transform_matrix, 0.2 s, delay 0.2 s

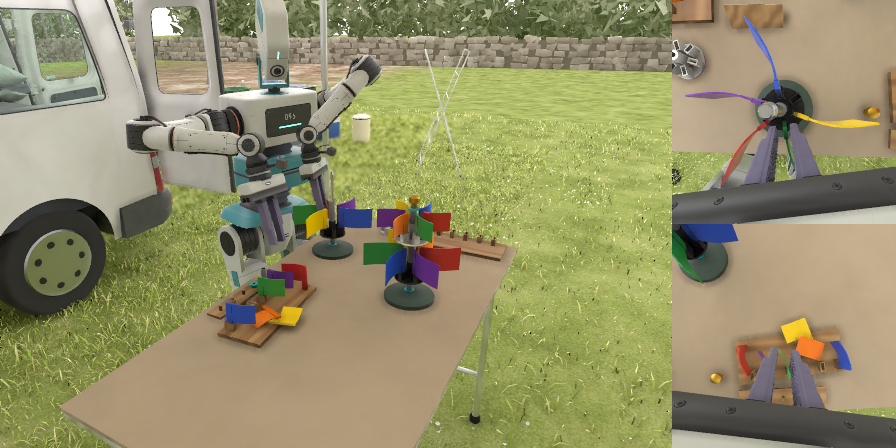R 487 -349 998, 29 2 -96, 8 -100 0, 20. L 290 10 941, 18 8 -98, 41 -91 0, 20. Base. Camera 1439 -1085 1527, -65 66 -38, 71 70 -1
right matrix: 0.952 0.082 0.294 0.487 0.078 -0.997 0.024 -0.349 0.295 0.000 -0.956 0.998; gripper: 0.020
left matrix: 0.895 0.406 0.183 0.290 0.398 -0.914 0.082 0.010 0.200 -0.001 -0.980 0.941; gripper: 0.020
base: 0.000 0.000 0.000

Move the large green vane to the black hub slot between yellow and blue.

left matrix: 0.896 0.404 0.183 0.290 0.395 -0.915 0.081 0.010 0.200 -0.001 -0.980 0.941; gripper: 0.000
